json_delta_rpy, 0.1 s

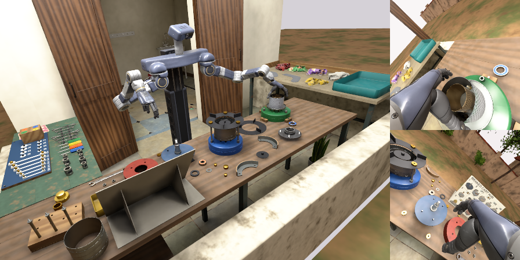R 367 -411 292, 0 0 -100, 100 8 0, 84, tips 15 -3 124, 24 96 126, 6 97 125, -10 40 66, -21 40 59. L 489 555 162, 0 -1 -100, -50 -87 1, 96, tips 15 25 116, 22 -119 117, 4 -120 118, -12 -120 113, -28 -116 93. Base. Camera 1508 -805 782, -76 45 -47, 55 83 -9

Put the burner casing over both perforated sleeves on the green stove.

{"left": {"position": {"x": 0.0, "y": 0.0, "z": 7.0}}}
